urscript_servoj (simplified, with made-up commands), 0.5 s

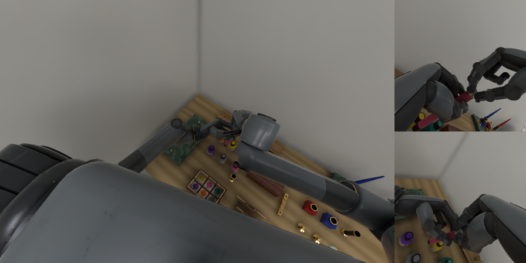R joints 34 43 -67 134 10 -87 71, 434 -13 231, 3 -1 -100, 97 24 3, 4, tips 14 36 123, 24 54 124, 6 59 125, -14 43 56. L joints -8 23 -22 107 107 -39 0, 438 -13 191, -17 -98 -1, -98 17 -1, 6, tips 17 -35 122, 25 -58 124, 6 -57 124, -14 -42 56. Torso joints 791. Base. Head 20 60. Camera 113 23 729, 47 17 -87, 34 -94 0
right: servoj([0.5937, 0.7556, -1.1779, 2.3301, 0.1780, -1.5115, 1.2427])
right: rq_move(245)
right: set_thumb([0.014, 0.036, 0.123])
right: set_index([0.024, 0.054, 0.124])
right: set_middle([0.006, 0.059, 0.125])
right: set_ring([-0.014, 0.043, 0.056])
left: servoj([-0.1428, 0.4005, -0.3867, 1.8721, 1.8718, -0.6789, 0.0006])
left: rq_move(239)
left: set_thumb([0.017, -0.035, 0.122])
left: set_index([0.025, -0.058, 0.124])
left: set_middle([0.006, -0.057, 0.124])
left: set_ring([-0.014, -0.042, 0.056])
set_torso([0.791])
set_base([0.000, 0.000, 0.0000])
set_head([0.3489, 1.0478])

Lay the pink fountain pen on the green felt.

right: servoj([0.5918, 0.7531, -1.1796, 2.3314, 0.1726, -1.5209, 1.2495])
right: rq_move(255)
right: set_thumb([0.022, 0.063, 0.111])
right: set_index([0.023, 0.041, 0.119])
right: set_middle([0.006, 0.042, 0.116])
right: set_ring([-0.013, 0.043, 0.056])
left: servoj([-0.1437, 0.4004, -0.3847, 1.8725, 1.8729, -0.6781, -0.0004])
left: rq_move(255)
left: set_thumb([0.020, -0.062, 0.110])
left: set_index([0.023, -0.044, 0.118])
left: set_middle([0.006, -0.043, 0.117])
left: set_ring([-0.013, -0.042, 0.057])
set_base([0.000, 0.000, 0.0004])
set_head([0.3469, 1.0461])
